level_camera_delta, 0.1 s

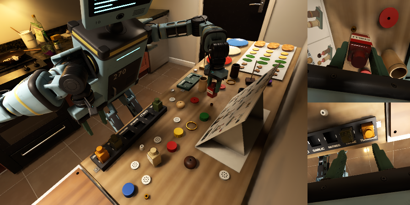R -259 439 418, 0 100 1, -64 1 -77, 55. L 264 536 729, -1 100 -1, -52 1 85, 44. Base. Camera 1479, -7 64 77, 99 10 0

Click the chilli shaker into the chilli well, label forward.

R500500500 L449480484500521501491 B500500500
